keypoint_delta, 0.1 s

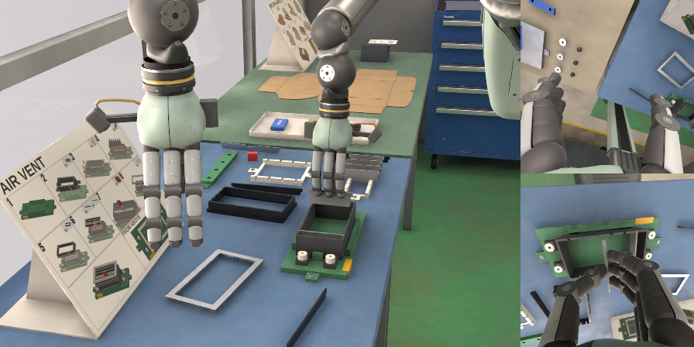R 130 560 1265, -4 99 -15, -27 -15 -95, 0, tips 0 -9 144, 23 8 146, 0 8 146, -23 8 146. L -107 354 756, 0 100 -1, -6 1 100, 126, tips 0 76 145, 23 -74 147, 0 -74 147, -23 -74 147. Base. Camera 679, -1 38 92, 100 2 0

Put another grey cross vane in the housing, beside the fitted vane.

R489504468499500500499500500t500508497i500495498m500496499r500497499 L500500500500500500500500500 B500500500
